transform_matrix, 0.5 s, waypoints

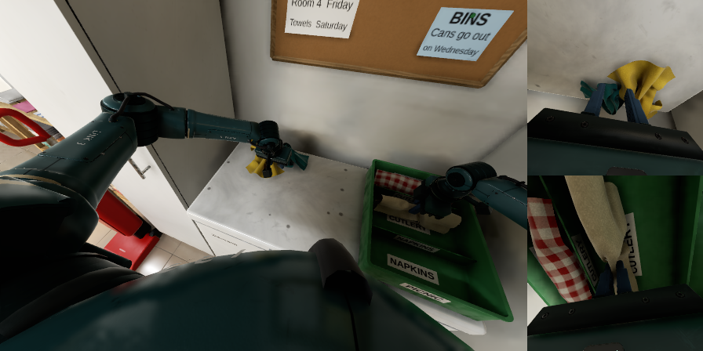R 551 -349 60, 20 -3 -98, -97 11 -20, 7. L 580 127 93, 42 -6 -91, 13 99 -1, 35. Base. Camera 104 24 582, 62 20 -75, 31 -95 0
right matrix: -0.117 -0.973 0.198 0.551 -0.993 0.113 -0.034 -0.349 0.011 -0.200 -0.980 0.060; gripper: 0.007
left matrix: -0.901 0.127 0.415 0.580 0.113 0.992 -0.058 0.127 -0.419 -0.005 -0.908 0.093; gripper: 0.035
base: 0.000 0.000 0.000

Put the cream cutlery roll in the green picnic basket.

right matrix: -0.118 -0.965 0.235 0.527 -0.993 0.111 -0.039 -0.347 0.012 -0.238 -0.971 0.044; gripper: 0.006
left matrix: -0.901 0.127 0.416 0.580 0.113 0.992 -0.058 0.127 -0.420 -0.005 -0.908 0.093
